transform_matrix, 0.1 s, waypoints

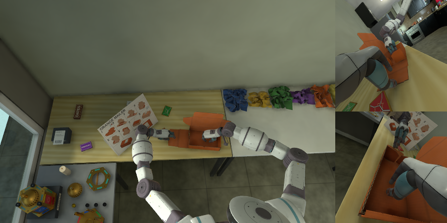R 700 -78 823, -1 1 -100, 45 89 0, 7, tips 21 38 153, 24 75 154, 9 55 93. L 775 199 836, -4 -53 -85, 12 84 -53, 20, tips 20 -28 154, 23 -83 155, 9 -54 93. Base. Camera 88 345 2578, 47 -9 -88, -20 -98 -1
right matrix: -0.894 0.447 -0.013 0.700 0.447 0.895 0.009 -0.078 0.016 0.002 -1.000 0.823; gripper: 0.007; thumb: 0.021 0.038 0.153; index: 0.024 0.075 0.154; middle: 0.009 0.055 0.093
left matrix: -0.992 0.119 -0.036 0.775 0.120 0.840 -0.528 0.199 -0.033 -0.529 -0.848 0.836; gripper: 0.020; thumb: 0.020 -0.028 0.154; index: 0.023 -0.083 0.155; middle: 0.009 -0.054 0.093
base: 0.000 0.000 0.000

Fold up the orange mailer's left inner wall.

right matrix: -0.896 0.444 -0.018 0.699 0.444 0.896 0.007 -0.079 0.019 -0.001 -1.000 0.810; gripper: 0.019; thumb: 0.021 0.031 0.154; index: 0.022 0.086 0.157; middle: 0.009 0.054 0.092
left matrix: -0.992 0.118 -0.040 0.775 0.121 0.835 -0.536 0.194 -0.030 -0.537 -0.843 0.834; gripper: 0.005; thumb: 0.022 -0.037 0.153; index: 0.022 -0.083 0.155; middle: 0.009 -0.054 0.092
base: 0.000 0.000 -0.001
